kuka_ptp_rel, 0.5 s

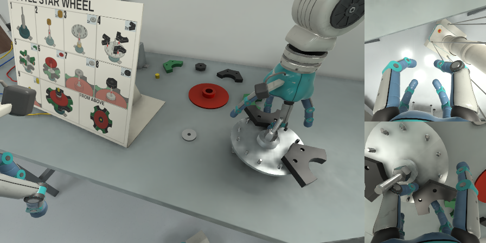R joints 38 77 -73 129 -117 67 -76, 274 -336 68, -4 3 -100, 77 -64 -5, 39, tips 0 -27 122, 80 0 120, 0 26 122, -79 0 120. L joints 76 39 -93 128 -110 75 2, 281 114 129, 0 0 -100, -25 -97 0, 50, tips 0 31 123, 32 0 123, 0 -32 123, -31 0 123. Torso joints 589. Base. Head -29 47. Camera 146 -38 333, 60 -33 -73, -48 -88 0

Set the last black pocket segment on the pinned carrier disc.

R: PTP_REL {A1 4.02, A2 3.17, A3 -0.03, A4 2.32, A5 4.11, A6 0.80, A7 0.06}
R: GRIP(48.5)
R: SET_thumb({thumb_x 0.0, thumb_y -4.0, thumb_z 0.9})
R: SET_index({index_x 9.5, index_y 0.0, index_z -7.3})
R: SET_middle({middle_x 0.0, middle_y 3.6, middle_z 0.8})
R: SET_ring({ring_x -8.9, ring_y 0.0, ring_z -7.1})
L: PTP_REL {A1 0.38, A2 0.21, A3 0.34, A4 0.29, A5 0.56, A6 0.18, A7 0.01}
L: GRIP(49.8)
SET_torso({t1 -3.7})
